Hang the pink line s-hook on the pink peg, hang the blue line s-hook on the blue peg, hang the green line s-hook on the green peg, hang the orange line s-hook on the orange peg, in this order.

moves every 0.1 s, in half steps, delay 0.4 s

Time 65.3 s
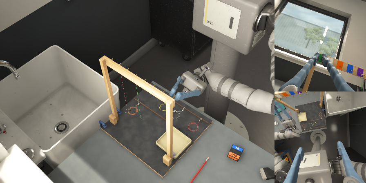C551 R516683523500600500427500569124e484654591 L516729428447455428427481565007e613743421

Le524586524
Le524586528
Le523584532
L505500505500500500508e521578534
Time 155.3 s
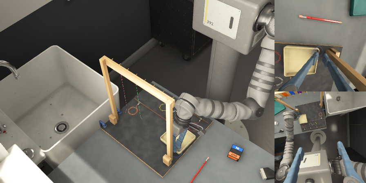C551 R516683523500600500427500569124e484654591 L517823427481596480433472431016e603796457

hold
hold
hold
hold
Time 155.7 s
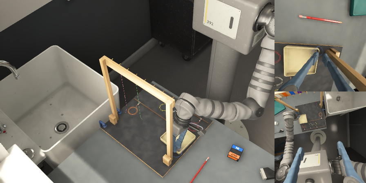C551 R516683523500600500427500569124e484654591 L517823427481596480433472431016e603796457

hold
hold
hold
hold
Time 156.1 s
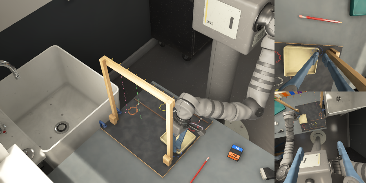C551 R516683523500600500427500569124e484654591 L517823427481596480433472431016e603796457

hold
hold
hold
hold
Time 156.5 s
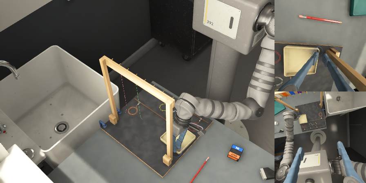C551 R516683523500600500427500569124e484654591 L517823427481596480433472431016e603796457

hold
hold
hold
hold
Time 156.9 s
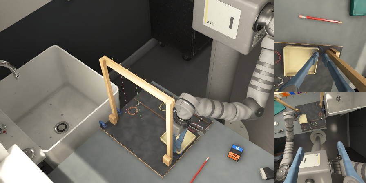C551 R516683523500600500427500569124e484654591 L517823427481596480433472431016e603796457

hold
hold
hold
hold
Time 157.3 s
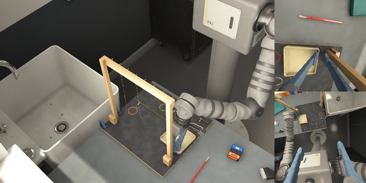C551 R516683523500600500427500569124e484654591 L517823427481596480433472431016e603796457

hold
hold
hold
hold
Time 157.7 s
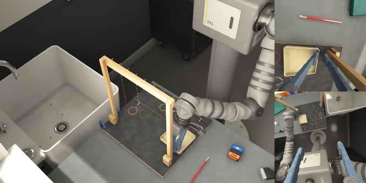C551 R516683523500600500427500569124e484654591 L517823427481596480433472431016e603796457

hold
hold
hold
hold
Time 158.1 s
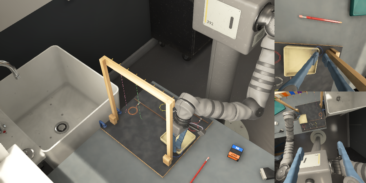C551 R516683523500600500427500569124e484654591 L517823427481596480433472431016e603796457

hold
hold
hold
hold
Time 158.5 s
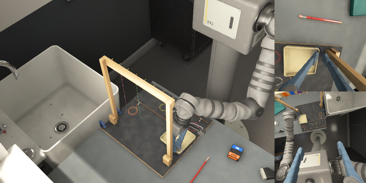C551 R516683523500600500427500569124e484654591 L517823427481596480433472431016e603796457

hold
hold
hold
hold
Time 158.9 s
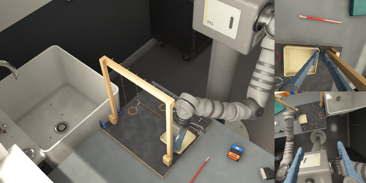C551 R516683523500600500427500569124e484654591 L517823427481596480433472431016e603796457

hold
hold
hold
hold
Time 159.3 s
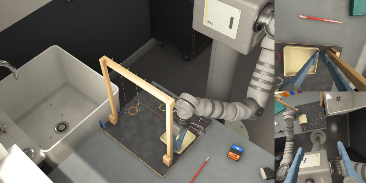C551 R516683523500600500427500569124e484654591 L517823427481596480433472431016e603796457

hold
hold
hold
hold
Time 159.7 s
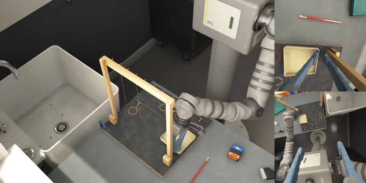C551 R516683523500600500427500569124e484654591 L517823427481596480433472431016e603796457

hold
hold
hold
hold
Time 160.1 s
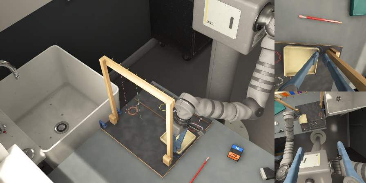C551 R516683523500600500427500569124e484654591 L517823427481596480433472431016e603796457

hold
hold
hold
hold
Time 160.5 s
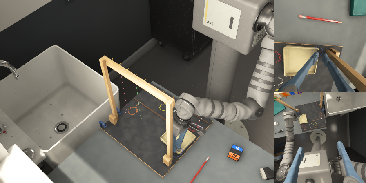C551 R516683523500600500427500569124e484654591 L517823427481596480433472431016e603796457

hold
hold
hold
hold
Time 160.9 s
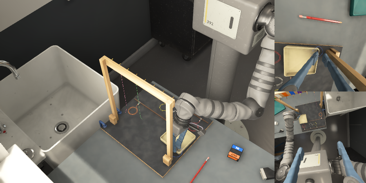C551 R516683523500600500427500569124e484654591 L517823427481596480433472431016e603796457

hold
hold
L500500502498508498497
L501500504497518495500
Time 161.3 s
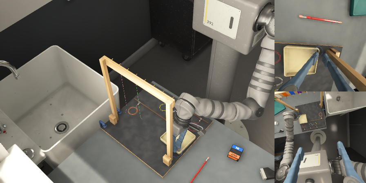C551 R516683523500600500427500569124e484654591 L517823427481596480433472431016e603796457

L503500507493530493500
L505502509491540492500
L504502511491546490500
L504502511491550490500
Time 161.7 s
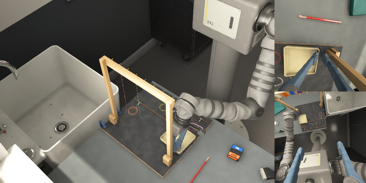C551 R516683523500600500427500569124e484654591 L517823427482596480430473434013e603796457

L502502511492550488500
L501500506492550488500
L501500504490550488500
L499500504490550488500
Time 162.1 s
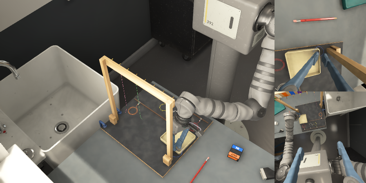C551 R516683523500600500427500569124e484654591 L518824428481596479418473450013e605795456

L497500504490552488500
L495502503492552488500
L494502499492552488500
L492502497491550490500
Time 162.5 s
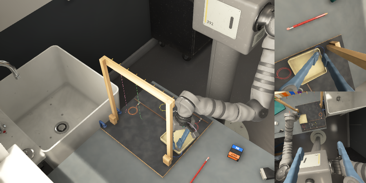C551 R516683523500600500427500569124e484654591 L518824429482596479405477479013e606794453

L490500496491550490500
L489500496491550490500
L489502494490552488500
L487502492490552488500
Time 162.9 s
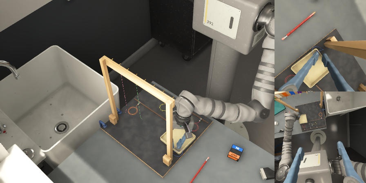C551 R516683523500600500427500569124e484654591 L518824430482596479402482504013e607792451

L486500489490550488500
L486500489490550490500
L486500489491546490500
L486500489493542493500
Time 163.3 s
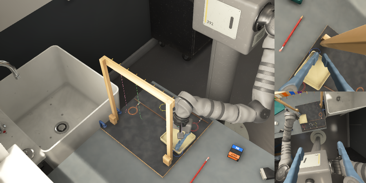C551 R516683523500600500427500569124e484654591 L516824429482596480406489532013e606790449

L490502490495532493500
L491502494495524495500
L495500495496516497500
hold
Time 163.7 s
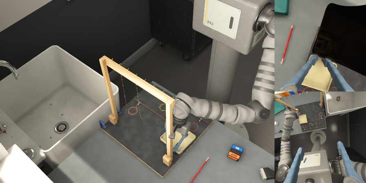C551 R516683523500600500427500569124e484654591 L514824427482596479417496556013e605788447

hold
L500500500500500500500
hold
hold
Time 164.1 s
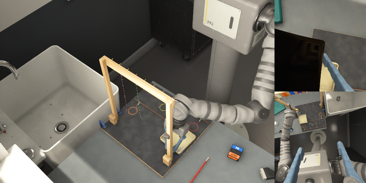C551 R516683523500600500427500569124e484654591 L512824426481596479426500567013e604786446

hold
hold
hold
hold
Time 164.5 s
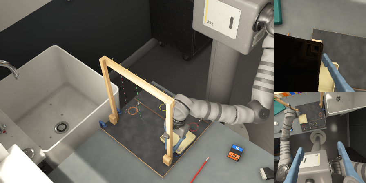C551 R516683523500600500427500569124e484654591 L512824426481596479426500567013e604786446

hold
hold
hold
hold
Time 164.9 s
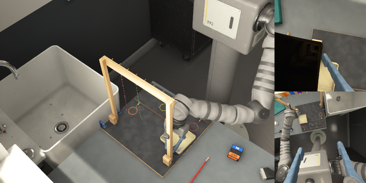C551 R516683523500600500427500569124e484654591 L512824426481596479426500567013e604786446

hold
hold
hold
hold
